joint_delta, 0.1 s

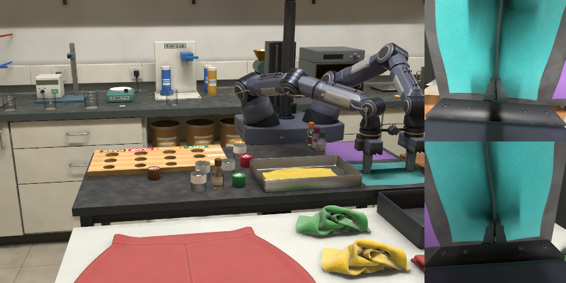R joints -21 86 24 27 -43 80 -51, 623 94 14, 0 0 -100, 100 -3 0, 2. L joints 9 59 9 59 -31 64 -82, 626 253 14, 0 0 -100, -100 3 0, 2. Torso joints 534. Base. Camera 2007 -649 550, -95 14 -28, 14 99 -1

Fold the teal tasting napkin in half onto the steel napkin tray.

R496476497523499499511498 L498479503513502500501498 B500500500
